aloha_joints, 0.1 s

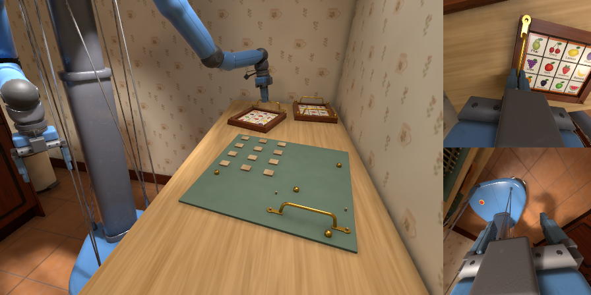R joints -4 -47 136 0 -90 4, 159 -210 855, 0 0 -100, 0 -100 0, 94. L joints 93 35 58 12 -90 -75, 100 787 881, 20 6 -98, 29 -96 1, 7. Torso joints 730. Base. Camera 945 -206 1233, -69 57 -44, 63 77 0
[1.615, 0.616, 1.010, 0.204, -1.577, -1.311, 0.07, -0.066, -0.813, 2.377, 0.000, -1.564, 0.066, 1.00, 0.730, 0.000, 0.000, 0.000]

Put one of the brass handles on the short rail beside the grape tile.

[1.613, 0.615, 0.989, 0.205, -1.553, -1.314, 0.00, -0.064, -0.813, 2.377, 0.000, -1.563, 0.064, 1.00, 0.730, 0.000, 0.000, 0.000]
